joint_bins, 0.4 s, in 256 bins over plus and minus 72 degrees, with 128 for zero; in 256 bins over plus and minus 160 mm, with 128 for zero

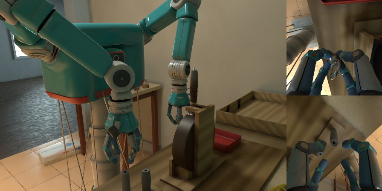R joints 105 60 -125 109 -76 48 67, 426 -279 184, -1 0 -100, -98 19 1, 45, tips 0 -29 123, 29 0 123, 0 29 123, -29 0 123. L joints 120 19 -137 110 -64 24 117, 366 98 139, 0 0 -100, 82 57 0, 15, tips 0 14 122, 14 0 121, 0 -14 122, -15 0 122. Torso joints 540. Base. Camera 836 -669 500, -63 73 -26, 77 64 -4

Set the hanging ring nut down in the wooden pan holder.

128 128 128 128 128 128 128 92 128 128 128 128 128 128 128 128 128 128 128 128 104 121 129 113 97 130 126 0 128 127 128 127 128 127 128 129 127 130 128 126 129 128 128 128
